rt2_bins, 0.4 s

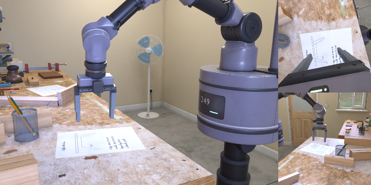R 609 -53 89, -1 -16 -99, -100 10 -1, 101. Camera 863 793 368, -43 -87 -22, -90 44 0

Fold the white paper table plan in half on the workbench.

0 122 130 103 154 125 108 20
